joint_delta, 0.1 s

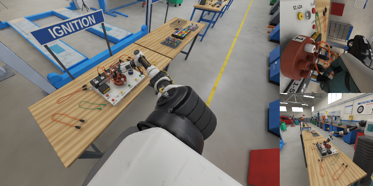R joints 30 43 53 102 -68 -148, 581 -468 162, 87 1 -49, 1 100 4, 3, tips 14 34 124, 17 59 126, 6 45 62, -10 42 56, -22 41 51. Torso joints 445. Base. Head -52 55. Camera 35 -63 736, 35 -45 -82, -79 -61 0

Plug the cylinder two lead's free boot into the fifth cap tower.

R517494456521488466497t504527488i504471487m500500500r500500500l500500500 B500500500
